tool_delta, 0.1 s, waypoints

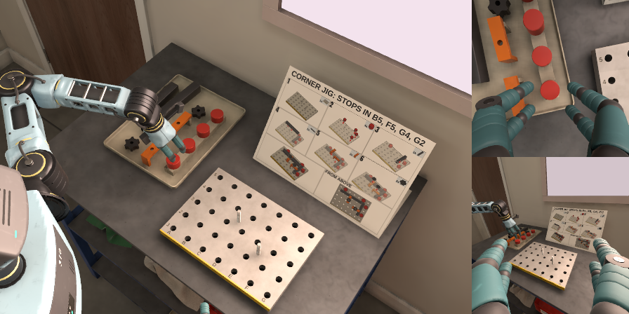R 13 872 278, 16 15 98, 99 2 -16, 112, tips 19 -66 131, 19 66 131, -19 66 131, -19 -66 131. L -176 1085 822, 20 97 17, 66 0 -75, 44, tips 19 30 131, 19 -30 131, -19 -30 131, -19 30 131. Base. Camera 1192, 0 81 59, 100 0 0

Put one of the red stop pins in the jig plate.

R500500500500500500500 L500500502500501501501t500501500i500499500m500499500r500501500 B500500500
